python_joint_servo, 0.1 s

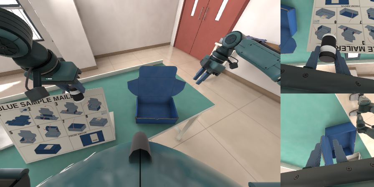R joints 80 52 -70 74 99 -94 -66, 533 -315 236, -2 33 -94, -100 3 3, 30. L joints 98 66 -74 134 91 -98 69, 368 239 320, 32 1 -95, -2 100 0, 35. Torso joints 437. Base. Head 0 46. Camera 110 0 566, 70 0 -72, 0 -100 0
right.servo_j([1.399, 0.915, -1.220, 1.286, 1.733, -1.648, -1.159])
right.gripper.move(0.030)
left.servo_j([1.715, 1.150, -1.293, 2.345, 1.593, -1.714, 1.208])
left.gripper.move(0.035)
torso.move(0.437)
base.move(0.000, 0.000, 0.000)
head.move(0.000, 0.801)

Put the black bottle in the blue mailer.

right.servo_j([1.398, 0.916, -1.220, 1.287, 1.734, -1.648, -1.159])
left.servo_j([1.694, 0.915, -1.323, 2.272, 1.532, -1.716, 1.349])
left.gripper.move(0.022)
